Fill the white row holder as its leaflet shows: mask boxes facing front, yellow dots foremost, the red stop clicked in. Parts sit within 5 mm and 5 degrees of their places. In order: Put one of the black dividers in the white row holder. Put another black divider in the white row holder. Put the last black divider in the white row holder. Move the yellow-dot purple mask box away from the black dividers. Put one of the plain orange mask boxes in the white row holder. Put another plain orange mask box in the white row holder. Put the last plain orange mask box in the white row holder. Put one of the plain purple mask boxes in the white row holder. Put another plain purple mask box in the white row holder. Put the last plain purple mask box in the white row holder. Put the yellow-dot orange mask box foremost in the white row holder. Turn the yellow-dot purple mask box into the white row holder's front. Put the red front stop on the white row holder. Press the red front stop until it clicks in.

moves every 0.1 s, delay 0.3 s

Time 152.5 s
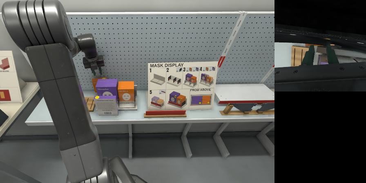C542 R436620423496597525598499520029e448522325 E464542

hold
hold
R500499499500500500540
R500499499500500500540
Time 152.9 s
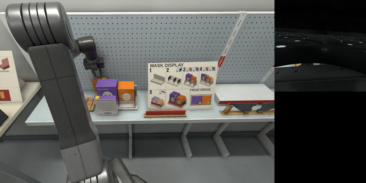C542 R436623423496597526599500516029e448523327 E464542

R500499499500500500540
R500499499500500500540
R500499499500500500540
R500500499500500500540
R500500499500500500540
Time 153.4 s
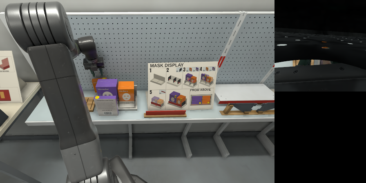C542 R436622423496597526599500516050e448523327 E464542

R500499499500500500540
R500499499500500500540
hold
hold
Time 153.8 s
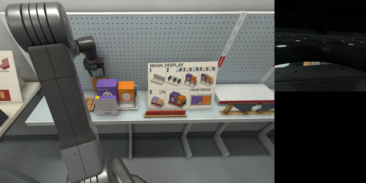C542 R436623423496597525599500516070e448523327 E464542

hold
R500500498
R500508498
R500517498
R501523499
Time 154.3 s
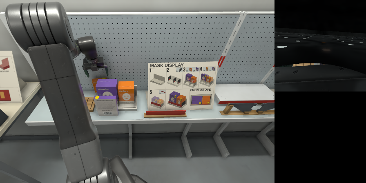C542 R436623423496597525599500516110e448523327 E464542

R501522499
R500520499
R500517499
R500510499
